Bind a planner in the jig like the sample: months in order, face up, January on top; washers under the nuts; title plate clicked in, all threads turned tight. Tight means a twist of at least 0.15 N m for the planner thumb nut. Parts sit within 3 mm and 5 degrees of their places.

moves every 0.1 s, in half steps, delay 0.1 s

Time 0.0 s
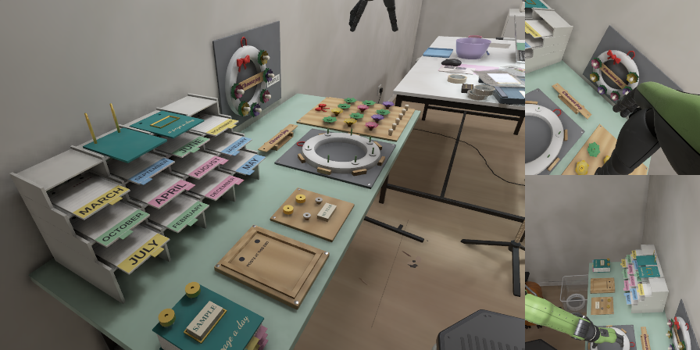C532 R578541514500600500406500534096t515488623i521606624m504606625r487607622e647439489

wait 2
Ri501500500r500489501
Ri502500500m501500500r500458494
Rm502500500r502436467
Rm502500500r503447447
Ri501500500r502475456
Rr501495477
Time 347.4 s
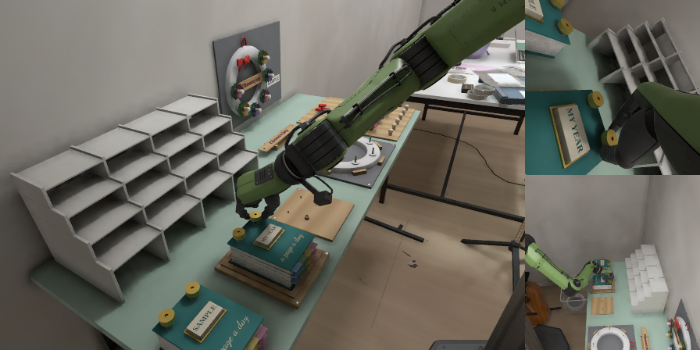C532 R491608385491593536400494493008t515530624i516564625m506543571r490540563e574542416

R498498501490534499500m500500497
R497498502484558501500m500500497r500500497
R498498504477576506500m500500497r500501497
R499498506474586512500
R502498506475588517500t503513496m500500497r500501497
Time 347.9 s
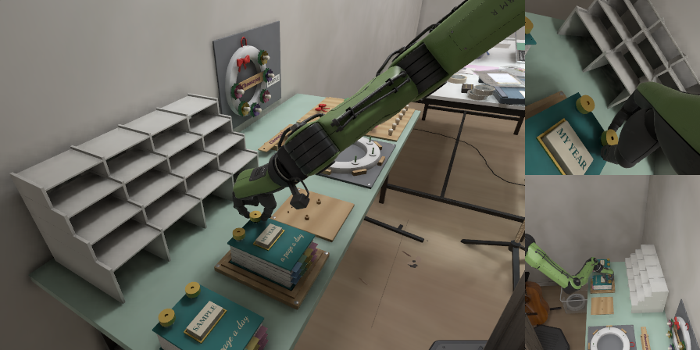C532 R491608385503597522409494541008t514531624i516564625m506544567r490541559e570546407

R502498506481590515500
R502498503487592509500m500500497r500501498
R502498503493594504500
R501500502497594502500
R501498502501594504500m500501499r500501499
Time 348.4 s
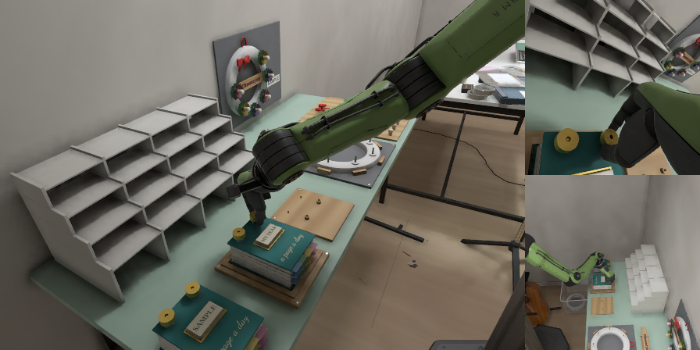C532 R491608385504600505475496597008t515531624i516565625m506544564r490542556e560547389

R504498502505592511500
R506500501508582516500
R504500499511566519500
R503500501508542516500
R504500502506518508500
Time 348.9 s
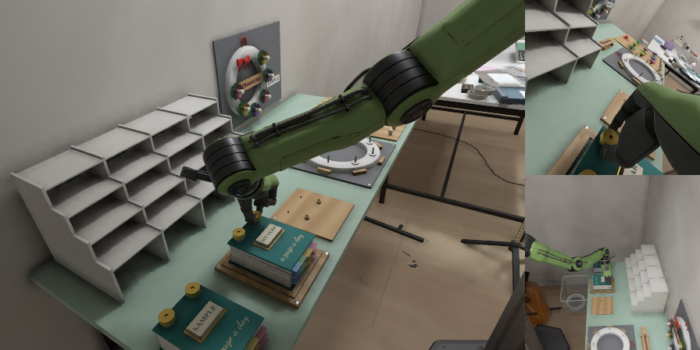C532 R491608385496600509548494588009t515531624i516565625m506544563r490543555e550541374

hold
R501500502500500500500
hold
hold
R501498502498494497500t501507499i500494499
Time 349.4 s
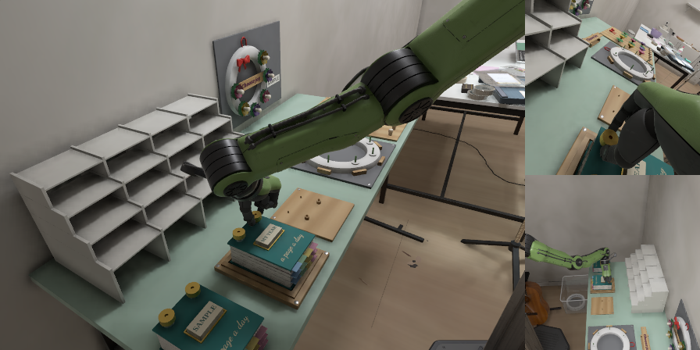C532 R491608385494599510552494585009t515530624i516564625m506544563r490543555e550541374

R501498502497482492500t499500500i500499500
R501500504492450484500t500499500i500502500
R499500503490420478500t500498500i501503500
R499498503493404483500t500498500
R498498501497400492500i500502500
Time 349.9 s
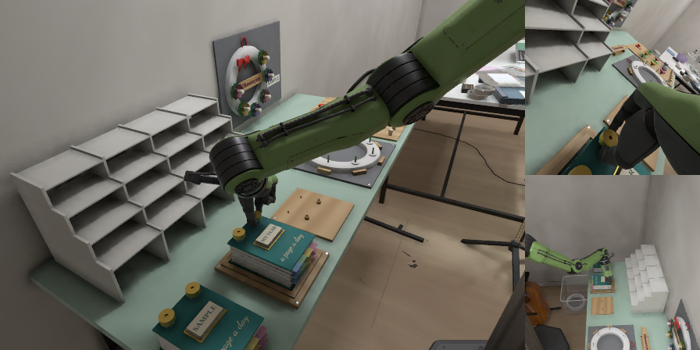C532 R491608385504600504509495600013t515527625i516566625m506544563r490543555e557546385

R501500497501398497500i499500500
R499500496505400497500t500500499i500499500
R498500494513400491500t500499500i499500500m500499504r500499504
R497500495520402487500i500501500m500498507r500499505
R497502492526404485500m500498508r500499505
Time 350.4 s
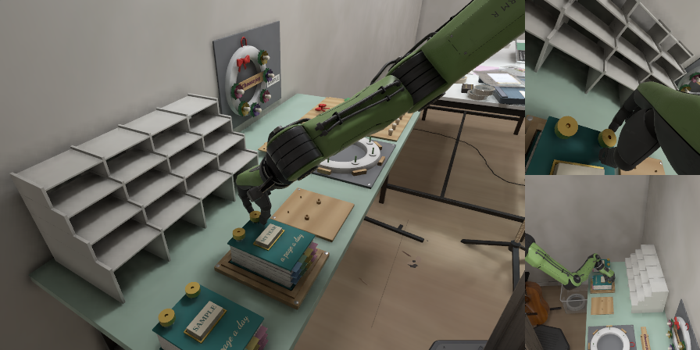C532 R491608386503598517417493556015t515526624i515567625m506543566r490542558e570546406

R501504490529408486500t500499500i500501500m500500505r500499506
R503504493524422493500m500500502r500499505
R503502498516438499500m500500502r500499505
R502500499508466502500m500500502
R502502499503490501500m500500502
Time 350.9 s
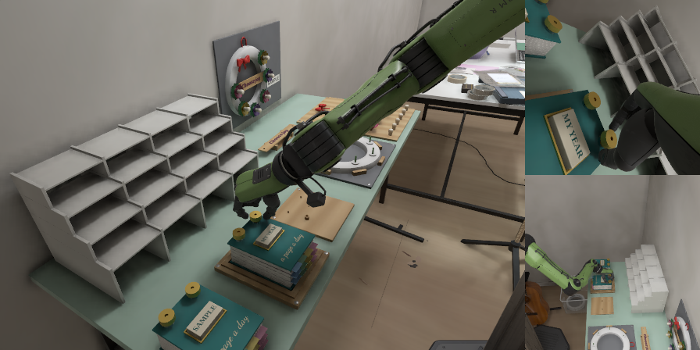C532 R491608385492593535400493495016t515525624i516569625m506542571r490541565e574542416

Rm500501502
hold
hold
R500500500500500500500
Rt500505500i499496500
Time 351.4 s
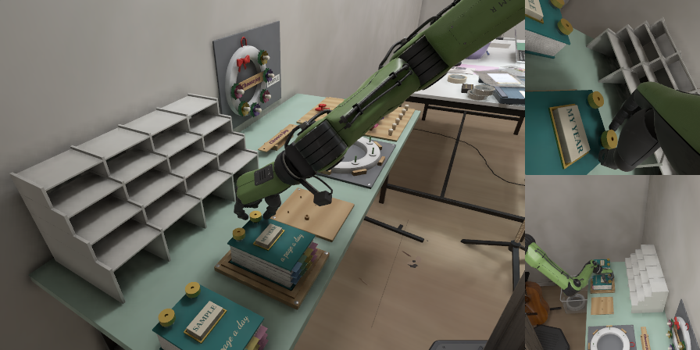C532 R491608385491593536400494493016t515525624i516569625m506543574r490540566e574542416

hold
Rt500505500i500495500
Rt500502500i500495500
Rt500499500i500497500
Rt501505499i501495499r500500499
Rt501510497i502491497m500500498r500500497
Rt501514496i502487496m500500497
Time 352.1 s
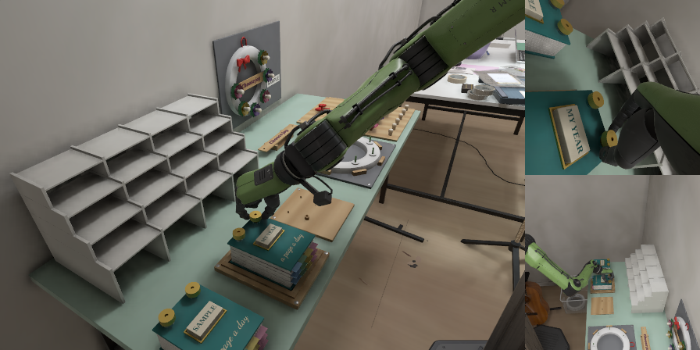C532 R491608385491593536400494493010t515529624i515564626m506543573r490541565e574542416

R500498500497512499500m500500497r500500497
R500498500490534499500t501513496m500500497r500500497
R498498501484558501500i502487496m500500497
R498496504477576506500m500500497r500500497
R499496506474586512500
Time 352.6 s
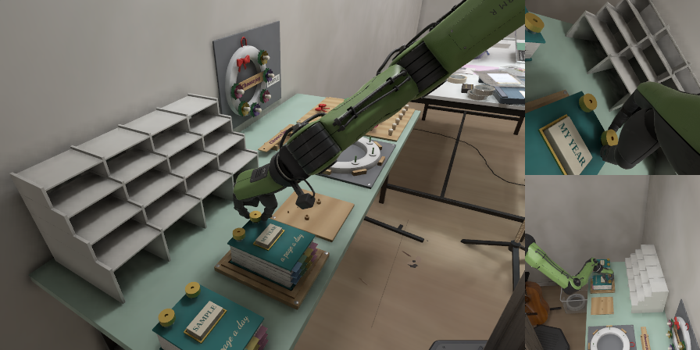C532 R491608385503597522409493541009t515530624i516564625m506543568r490541560e571546409

R502498506474590515500t502513497m500500497r500501497
R503498505478590514500
R502498503487592509500
R501498502493594504500m500500497r500501498
R503498501497594502500
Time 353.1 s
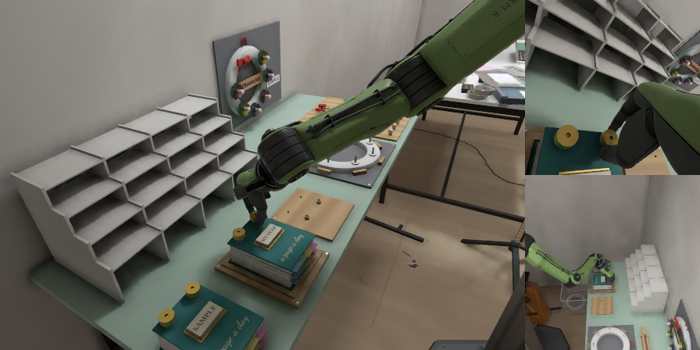C532 R491608385504600505467496594009t515530624i516564625m507543565r490542557e563548393

R503498501501592504500
R503498501504592509500m500501499r500501499
R504498499508582516500
R504498499511566519500
R504500499508542516500
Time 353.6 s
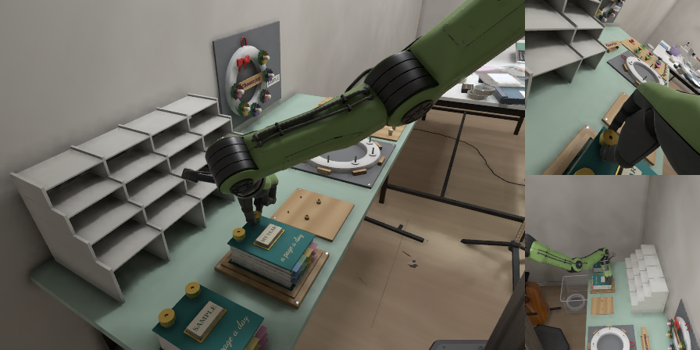C532 R491608385496600509548494588009t515530624i516564625m507544563r490543556e550541375

R503500501504518509500
hold
R503500501500500500500
hold
R500498500499496498500t501507498i500494498
R501498502497490495500t499500500i500500501
